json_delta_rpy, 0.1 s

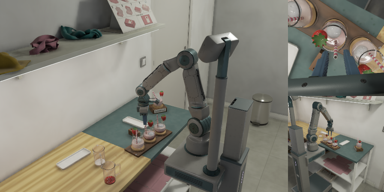R 423 16 158, -4 -3 -100, -48 88 -1, 30. Base. Camera -399 1248 1015, 51 -76 -42, -84 -55 -2

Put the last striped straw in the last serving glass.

{"arm": {"position": {"x": -5.9, "y": 0.1, "z": 16.8}}}
